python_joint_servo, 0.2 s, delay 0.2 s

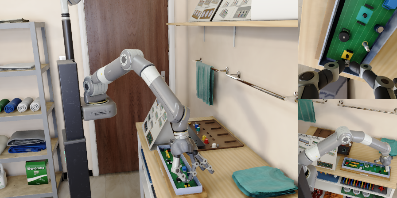R joints 64 58 -7 70 -6 47 -93, 322 -692 82, 4 -20 -98, 99 16 1, 7, tips 0 -17 176, 30 110 168, 0 14 178, -30 110 168. Torso joints 822. Base. Camera -190 -1717 738, 31 92 -26, 94 -33 -4
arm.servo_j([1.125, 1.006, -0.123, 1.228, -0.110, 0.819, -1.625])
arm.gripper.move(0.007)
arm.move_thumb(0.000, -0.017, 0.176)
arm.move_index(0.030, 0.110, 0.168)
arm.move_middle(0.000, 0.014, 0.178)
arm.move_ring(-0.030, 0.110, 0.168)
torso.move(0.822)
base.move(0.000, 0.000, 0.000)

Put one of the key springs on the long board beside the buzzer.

arm.servo_j([1.110, 1.028, -0.149, 1.224, -0.067, 0.802, -1.642])
arm.gripper.move(0.000)
arm.move_thumb(0.000, -0.013, 0.175)
arm.move_middle(0.000, 0.009, 0.177)
arm.move_ring(-0.030, 0.111, 0.168)
